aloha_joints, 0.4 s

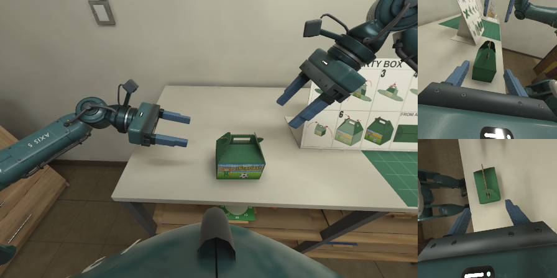R joints 80 52 -53 106 -71 97 -34, 424 -171 1087, -1 47 -88, 100 3 0, 77. L joints 45 55 -47 113 -53 50 -59, 420 77 1021, 4 -96 -26, -100 -4 0, 77. Torso joints 370. Base. Head 2 45. Camera 111 3 1301, 71 2 -71, 3 -100 0
[0.780, 0.966, -0.818, 1.968, -0.930, 0.865, -1.033, 0.70, 1.390, 0.909, -0.919, 1.853, -1.233, 1.689, -0.589, 0.70, 0.370, 0.000, 0.000, 0.000, 0.032, 0.785]

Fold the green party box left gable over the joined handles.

done
